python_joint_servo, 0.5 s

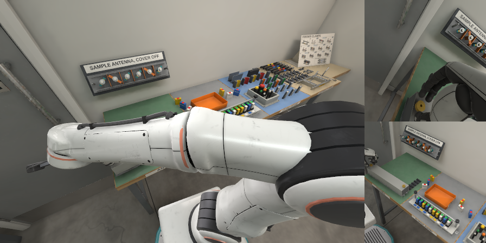R joints -57 -14 125 -56 61 58, 389 321 115, 2 -1 -100, 100 5 2, 33, tips 21 39 177, 33 93 178, 9 94 178, -14 57 94, -30 55 85. Torso joints 394. Base. Camera 17 131 611, 67 -23 -71, -32 -95 0
arm.servo_j([-0.993, -0.238, 2.177, -0.978, 1.065, 1.011])
arm.gripper.move(0.033)
arm.move_thumb(0.021, 0.039, 0.177)
arm.move_index(0.033, 0.093, 0.178)
arm.move_middle(0.009, 0.094, 0.178)
arm.move_ring(-0.014, 0.057, 0.094)
arm.move_little(-0.030, 0.055, 0.085)
torso.move(0.394)
base.move(0.000, 0.000, 0.000)

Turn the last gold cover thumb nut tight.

arm.servo_j([-0.779, -0.343, 2.266, -0.381, 0.660, 0.153])
arm.move_index(0.033, 0.094, 0.178)
arm.move_little(-0.031, 0.055, 0.084)
